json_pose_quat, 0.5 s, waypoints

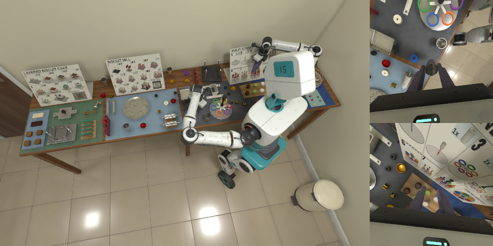R 420 -380 963, 0 0 -100, 1 -100 0, 38. L 435 242 967, 0 0 -100, -100 -7 0, 40. Base. Camera -60 744 2175, 35 -28 -89, -65 -76 -2
{"right": {"position": [0.420, -0.380, 0.963], "rotation": [0.000, -1.000, -0.004, 0.000], "gripper": 0.038}, "left": {"position": [0.435, 0.242, 0.967], "rotation": [0.000, 0.733, -0.681, 0.002], "gripper": 0.040}, "base": [0.000, 0.000, 0.000]}

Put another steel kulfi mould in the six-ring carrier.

{"right": {"position": [0.421, -0.380, 0.963]}, "left": {"position": [0.377, 0.122, 0.998], "rotation": [0.000, 0.733, -0.681, 0.001], "gripper": 0.031}}
